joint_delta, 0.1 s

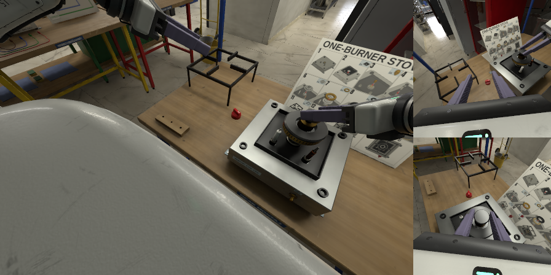R joints 115 34 -116 109 -92 30 26, 530 10 1010, 41 59 -70, 81 -58 -1, 45. L joints 89 102 -69 127 -76 51 -1, 456 337 1115, 73 -38 -56, -46 -89 0, 59. Torso joints 341. Base. Camera 127 46 1301, 46 37 -81, 63 -78 0

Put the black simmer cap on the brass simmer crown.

R501500499502496500505490 B500500500
